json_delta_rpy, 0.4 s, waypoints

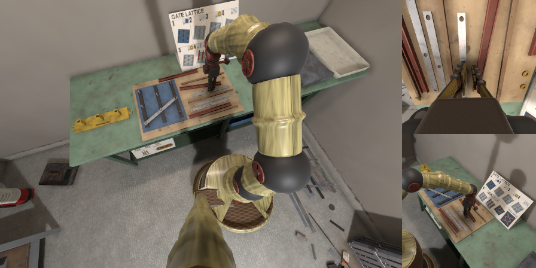R 606 96 37, 1 -1 -100, 96 28 0, 13. Base. Camera 33 189 714, 36 -2 -93, -6 -100 0

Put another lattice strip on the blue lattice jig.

{"arm": {"position": {"x": -12.2, "y": -2.9, "z": 14.1}, "rotation": {"roll": 0.0, "pitch": -0.3, "yaw": 0.0}}}
